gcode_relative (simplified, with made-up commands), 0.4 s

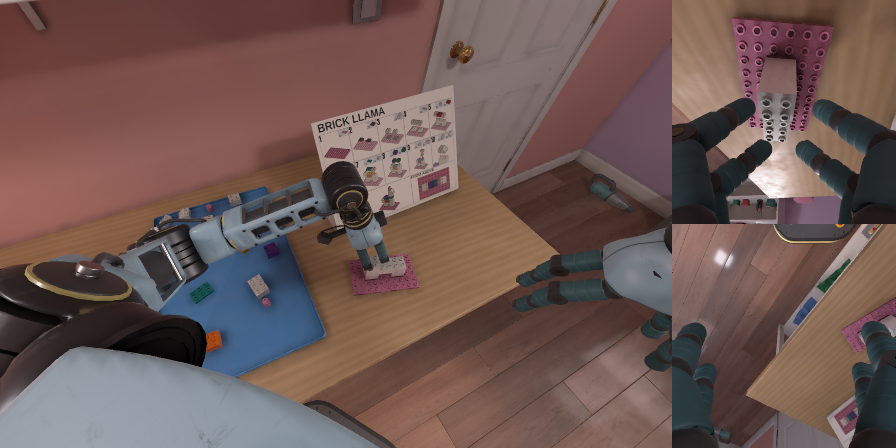R 361 -160 320, 0 0 -100, 0 100 0, 112, tips 19 -66 131, 19 66 131, -19 66 131, -19 -66 131. L 464 126 96, 18 -28 -95, 78 63 -4, 41, tips 18 29 130, 19 -29 131, -19 -17 129, -19 18 129. Base. Camera 120 35 641, 54 30 -79, 48 -88 0

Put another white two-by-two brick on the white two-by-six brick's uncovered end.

T1 G91 G1 X-0.2 Y0.8 Z0.2
T2 G91 G1 X-14.2 Y117.6 Z-3.6 A3.6 B2.9 C24.5 S42.9
T2 M100 (thumb) 0.0 -3.0 0.2
T2 M100 (index) 0.0 2.4 0.0
T2 M100 (middle) 0.0 -3.6 1.4
T2 M100 (ring) 0.0 3.6 1.1
